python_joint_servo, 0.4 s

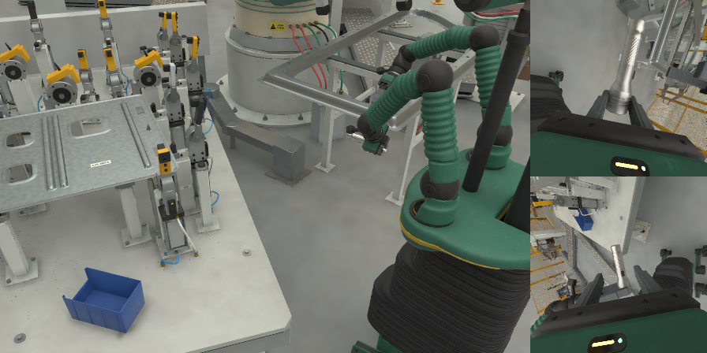R joints 26 22 15 101 40 73 -29, 476 -114 585, 0 70 -71, 0 -71 -70, 65. L joints -6 11 5 135 74 42 -44, 387 -40 510, 13 -69 -71, 7 -71 71, 41. Torso joints 734. Base. Camera -304 1309 1442, 56 -58 -59, -72 -69 0
right.servo_j([0.454, 0.383, 0.264, 1.771, 0.703, 1.268, -0.511])
right.gripper.move(0.065)
left.servo_j([-0.113, 0.187, 0.083, 2.361, 1.300, 0.731, -0.765])
left.gripper.move(0.041)
torso.move(0.734)
base.move(0.000, 0.000, 0.000)

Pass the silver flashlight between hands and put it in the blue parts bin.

right.servo_j([0.456, 0.385, 0.263, 1.769, 0.702, 1.269, -0.513])
left.servo_j([-0.115, 0.186, 0.084, 2.361, 1.303, 0.728, -0.767])
left.gripper.move(0.032)
base.move(-0.019, 0.103, -0.003)
